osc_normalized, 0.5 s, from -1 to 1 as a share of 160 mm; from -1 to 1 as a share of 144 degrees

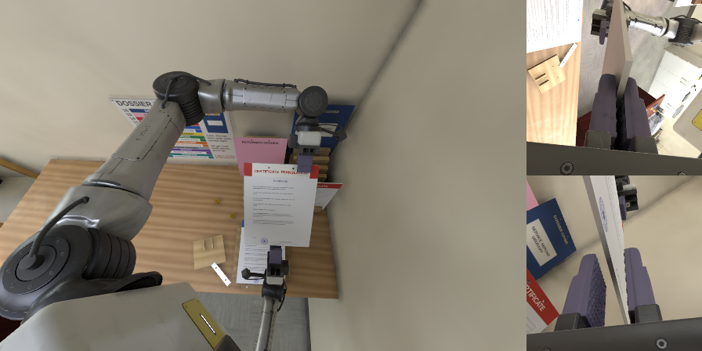R 280 51 314, 55 45 71, -55 -45 71, 20. L 477 128 514, -55 -45 -71, -55 -45 71, 4. Base. Head 42 62. Camera 208 43 950, 35 31 -88, 67 -74 0

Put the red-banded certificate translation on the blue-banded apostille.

[0.063, 0.047, 0.077, 0.000, 0.000, 0.000, 1.00, -0.001, -0.002, -0.004, 0.000, 0.000, 0.000, 1.00, 0.000, 0.000, 0.000, 0.000, 0.000]
